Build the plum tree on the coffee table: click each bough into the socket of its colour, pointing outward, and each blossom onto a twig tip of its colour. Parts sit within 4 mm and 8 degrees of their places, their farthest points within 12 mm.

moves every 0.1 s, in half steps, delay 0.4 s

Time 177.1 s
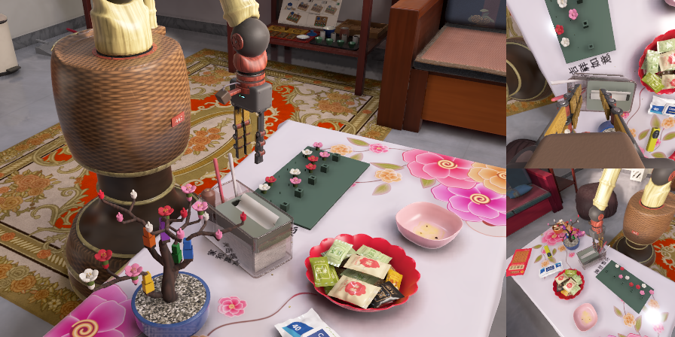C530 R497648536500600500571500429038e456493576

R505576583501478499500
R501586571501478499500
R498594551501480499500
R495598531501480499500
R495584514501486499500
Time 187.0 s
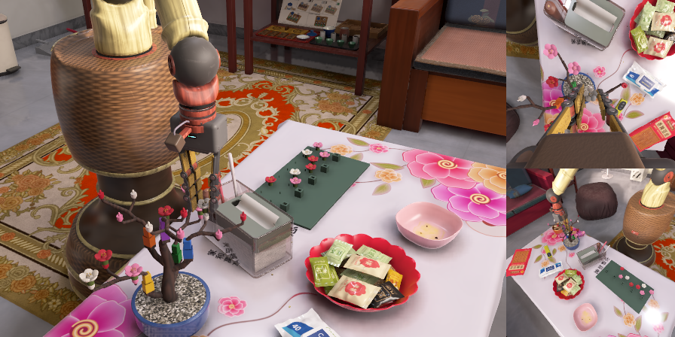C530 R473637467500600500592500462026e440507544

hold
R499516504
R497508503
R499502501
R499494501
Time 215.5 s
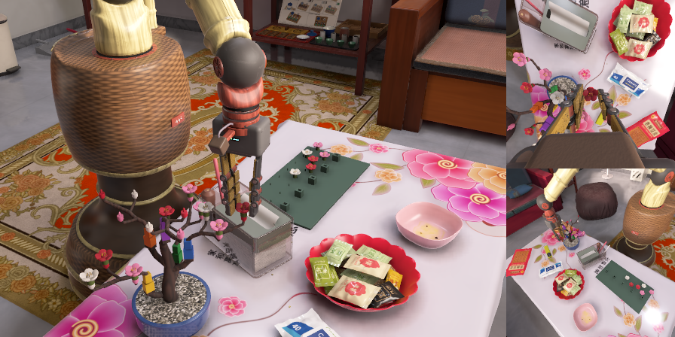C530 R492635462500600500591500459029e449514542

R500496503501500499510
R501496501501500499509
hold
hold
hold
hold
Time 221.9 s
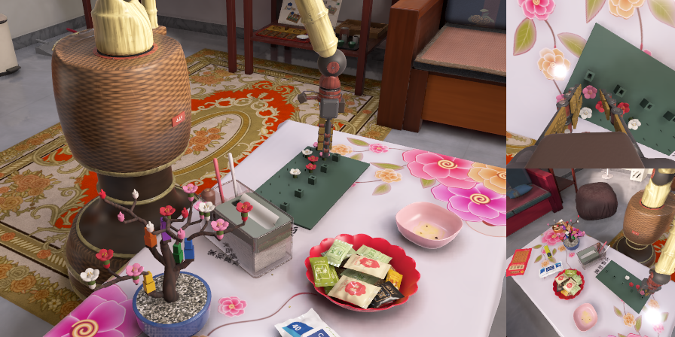C530 R554693620500600500494500400038e502534622

R500500500
R500500500500502500485
hold
hold
hold
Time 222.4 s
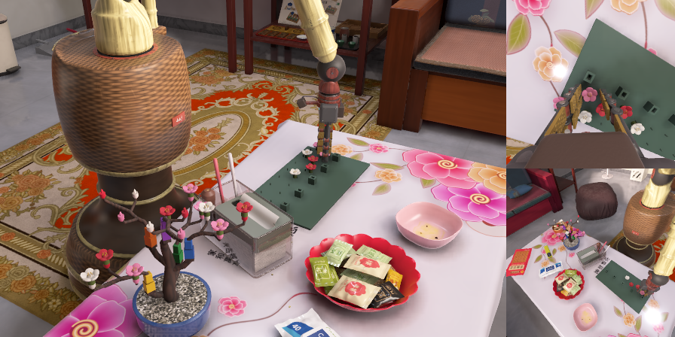C530 R554697620500600500494500400038e503537622

hold
hold
hold
hold
hold
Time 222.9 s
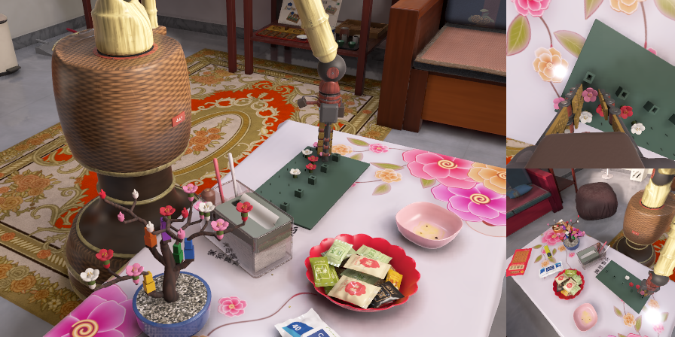C530 R554697620500600500493500400030e503537622

R499502499500500500496
hold
hold
hold
hold
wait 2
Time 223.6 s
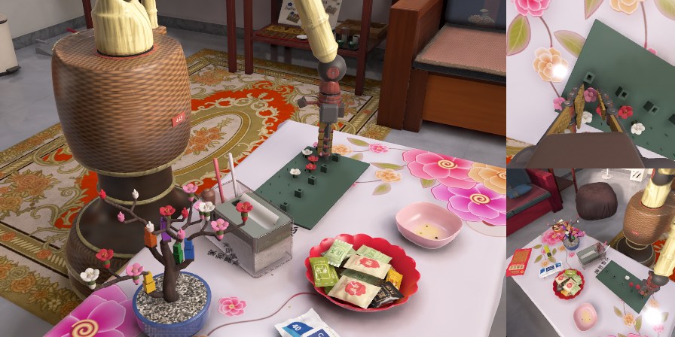C530 R554696620500600500493500400027e503537622

R497486500
R497470497
R490452485
R474444469
R460438450
R447440431
R441446423
R438452420
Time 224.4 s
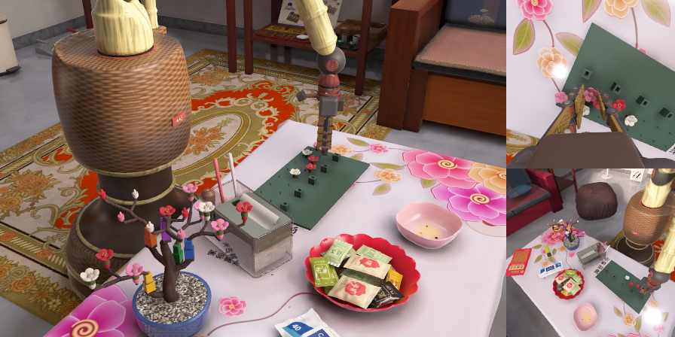C530 R552689618500600500493500400027e501532621

R438456420
R437456419
R435458417
R435462417
R437464416
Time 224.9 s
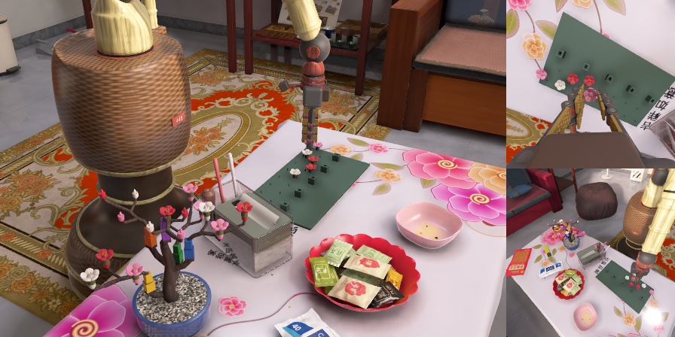C530 R537674599500600500493500400027e491515610

R437464416
R437464416
R434464416
R435464415
R435466415
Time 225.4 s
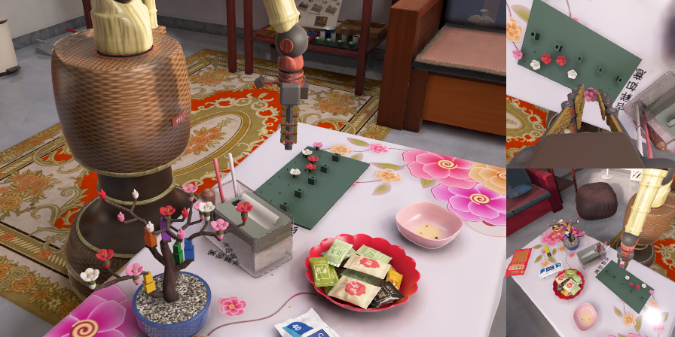C530 R520662576500600500493500400027e477503596

R435468415500500500500
R435468415
R435466415
R437466413
R435468412
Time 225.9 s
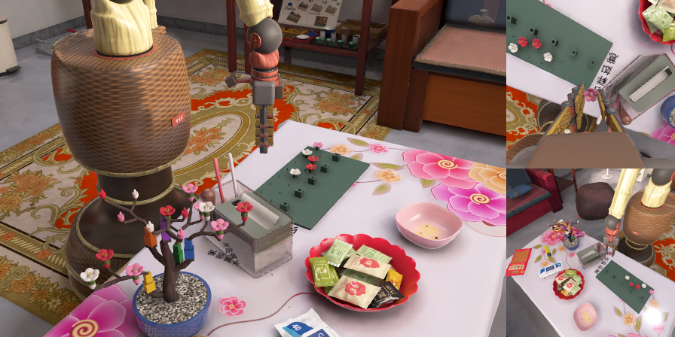C530 R502652554500600500493500400027e463494585

R435470415
R435468415
R437468413
R437470413
R437470413
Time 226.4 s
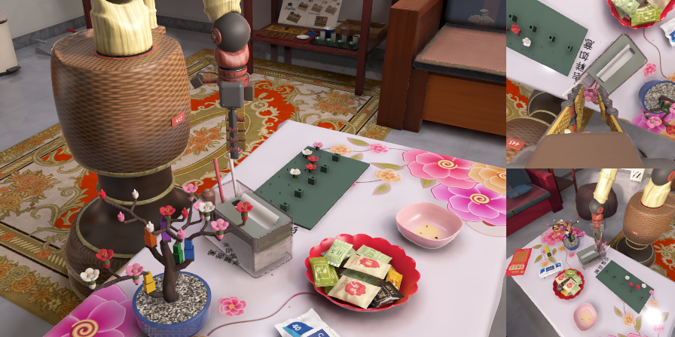C530 R484643531501600501493501400027e448489576

R435470412
R434472413
R435470415
R435472415
R435472415497498500500
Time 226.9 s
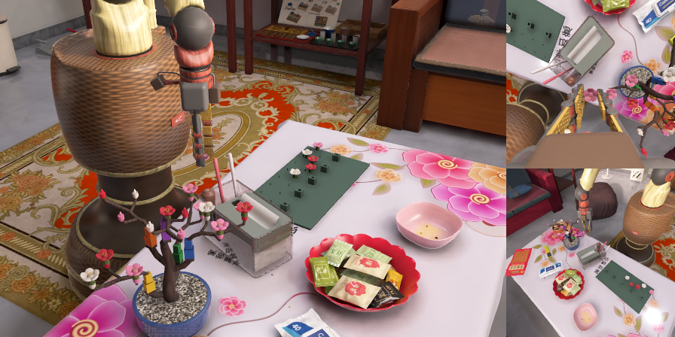C530 R467634507500600501493501400027e436487568

R435474415
R435472415
R435476417
R441480426
R451488438
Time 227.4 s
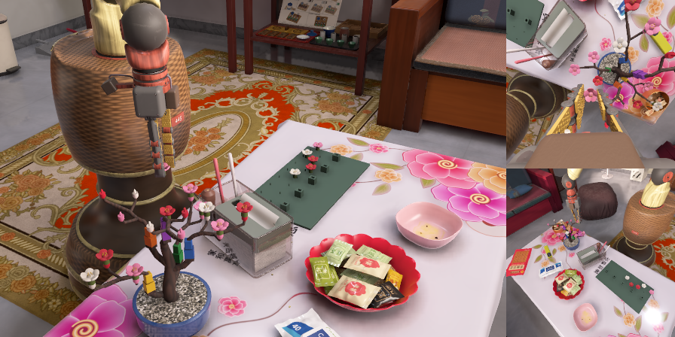C530 R448626484501600500494500400027e426489559

R468500461
R483510480
R493510493
R499504499
hold
